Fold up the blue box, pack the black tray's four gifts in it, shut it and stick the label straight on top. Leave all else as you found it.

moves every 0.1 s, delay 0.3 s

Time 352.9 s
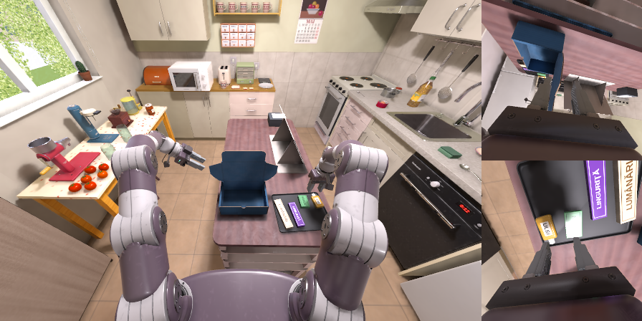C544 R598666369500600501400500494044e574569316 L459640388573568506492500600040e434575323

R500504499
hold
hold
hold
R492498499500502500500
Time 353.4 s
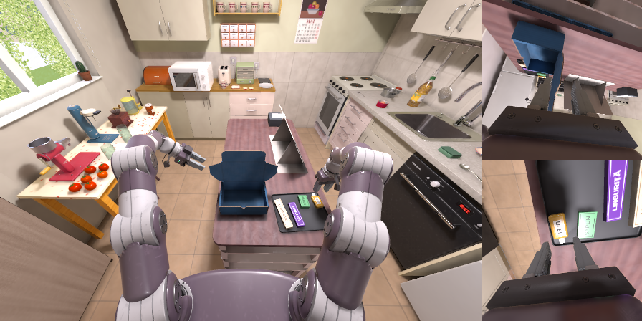C544 R604667368501600501401501489044e578571316 L459640388573568506492500600040e434575323

R483497499500504500500
R474495499500506500500
R469495499499507501500
R471495499499507501500
R477497499499506501500
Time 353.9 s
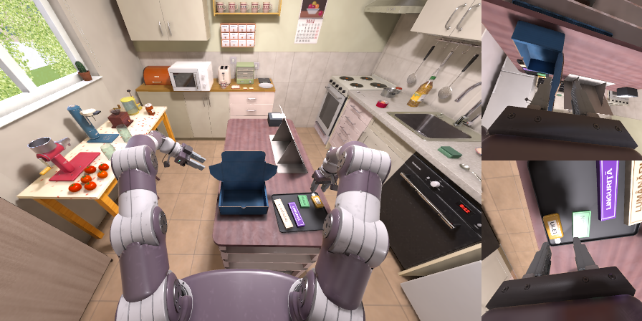C544 R599667369501600501400501493044e576570316 L459640388573568506492500600040e434575323

R487502499
R496506499
R500505499
hold
hold
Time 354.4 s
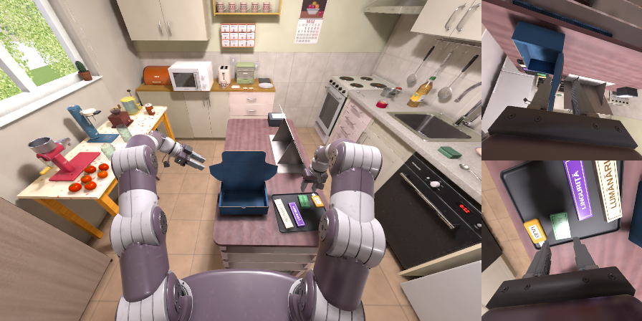C544 R588666369500600500400500503044e569567316 L459640388573568506492500600040e434575323

hold
R508498499501498500500
R517497499501496500500
R527496499501494499500
R531495499501493499500
R529495499501493499500
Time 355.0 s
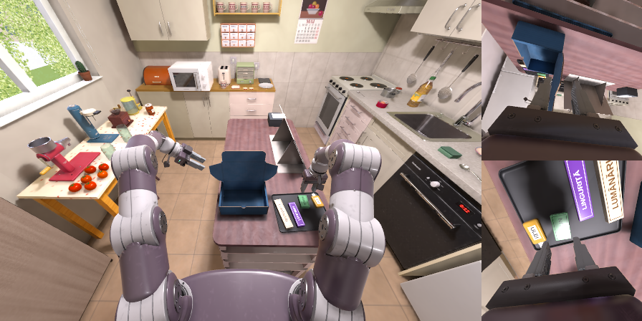C544 R589667369500600500400500501044e570568316 L459640388573568506492500600040e434575323

R522497499501495499500
R512502499500497500500
R504505499500499500500
R500504499
R499501499
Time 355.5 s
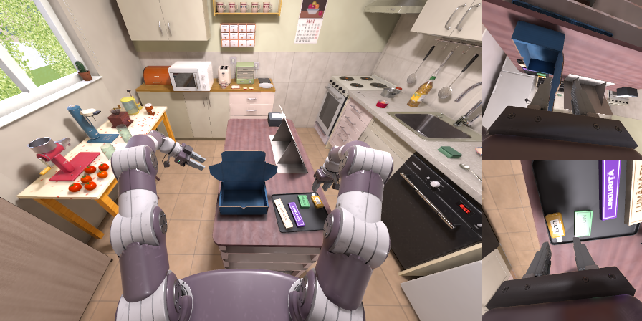C544 R603666369500600501400501490044e577570315 L459640388573568506492500600040e434575323

hold
hold
R492498499500502500500
R483497499500504500500
R473496499499506500500
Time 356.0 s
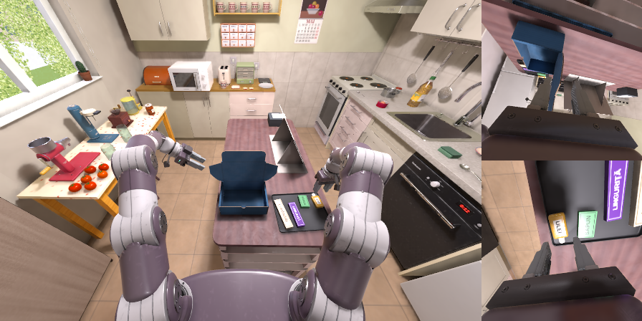C544 R604667369500600501401501489044e578571316 L459640388573568506492500600040e434575323

R468495498499507501500
R471495499499507501500
R477497499499505501500
R487502499500503500500
R496506499
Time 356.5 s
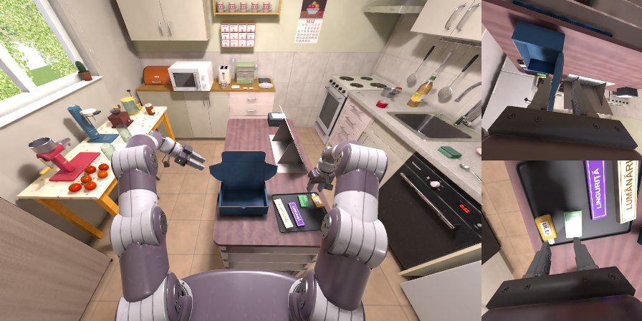C544 R594666369500600500400500497044e572568316 L459640388573568506492500600040e434575323

hold
hold
hold
hold
R508499499500498500500
